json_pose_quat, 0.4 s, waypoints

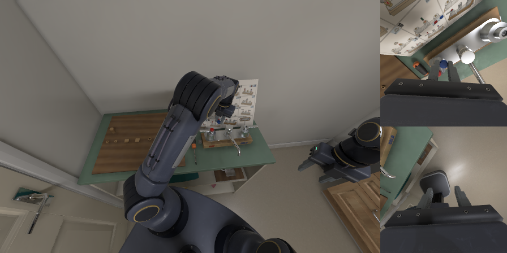R 358 -272 1130, 0 0 -100, -23 -97 0, 53. L 552 95 1016, -1 1 -100, -14 -99 0, 19. Base. Head 25 52. Camera 41 31 1584, 56 27 -78, 43 -90 0
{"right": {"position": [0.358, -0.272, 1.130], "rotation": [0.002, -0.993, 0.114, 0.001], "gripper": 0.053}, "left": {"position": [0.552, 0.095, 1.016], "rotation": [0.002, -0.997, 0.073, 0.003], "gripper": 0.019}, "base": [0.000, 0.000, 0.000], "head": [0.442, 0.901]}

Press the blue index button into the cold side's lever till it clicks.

{"left": {"position": [0.598, -0.023, 1.028], "rotation": [0.000, -0.983, 0.184, 0.000], "gripper": 0.000}}
